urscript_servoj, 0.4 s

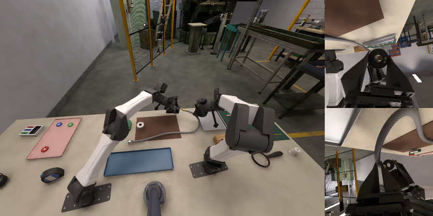R joints -26 -12 130 37 43 -60, 358 -332 915, 58 54 -61, -70 71 -3, 10. L joints 46 60 37 42 43 -66, 424 -223 914, -22 -83 -51, 81 -45 38, 50. Camera -81 -17 1468, 69 -15 -71, -21 -98 0
servoj([-0.4456, -0.2112, 2.2710, 0.6386, 0.7429, -1.0392]) # right
rq_move(221) # right
servoj([0.8084, 1.0416, 0.6430, 0.7375, 0.7458, -1.1581]) # left
rq_move(86) # left

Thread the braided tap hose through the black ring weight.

servoj([-0.4406, -0.2281, 2.2859, 0.6229, 0.7442, -1.0261]) # right
rq_move(255) # right
servoj([0.8085, 1.0418, 0.6425, 0.7387, 0.7463, -1.1584]) # left
rq_move(120) # left
